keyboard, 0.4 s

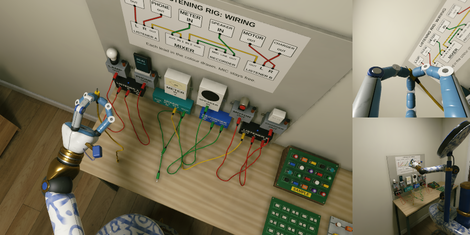R -187 655 326, 41 -39 83, 17 92 35, 9, tips 0 -13 132, 12 5 132, -11 6 132. Base. Camera 1282, 1 93 38, 100 -1 0

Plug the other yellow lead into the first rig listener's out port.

> d15 r28 s18 e2 x9
